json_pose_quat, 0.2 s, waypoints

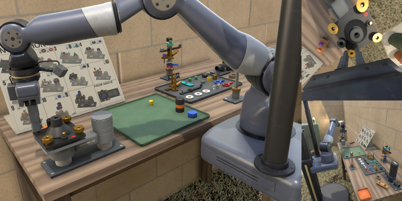R 370 552 120, 0 0 -100, -95 31 0, 23. Base. Camera -346 723 443, 74 -56 -37, -62 -79 -4
{"arm": {"position": [0.370, 0.552, 0.120], "rotation": [0.000, -0.589, 0.808, -0.002], "gripper": 0.023}, "base": [0.000, 0.000, 0.000]}

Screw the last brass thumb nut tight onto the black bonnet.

{"arm": {"position": [0.370, 0.553, 0.121], "rotation": [0.003, -0.593, 0.805, 0.000], "gripper": 0.033}}
